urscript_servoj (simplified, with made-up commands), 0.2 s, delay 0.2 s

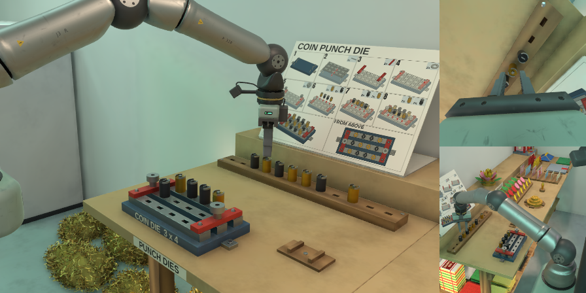R joints 8 60 -20 58 20 65 26, 694 -201 80, 0 0 -100, 80 60 0, 30. Torso joints 475. Base. Camera -116 -861 405, 67 69 -29, 72 -69 1
servoj([0.1338, 1.0519, -0.3568, 1.0057, 0.3415, 1.1346, 0.4581])
rq_move(186)
set_torso([0.475])
set_base([0.000, 0.000, 0.0000])

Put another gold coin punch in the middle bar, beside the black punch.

servoj([0.1364, 1.0825, -0.3490, 1.0120, 0.3464, 1.0975, 0.4551])
rq_move(187)
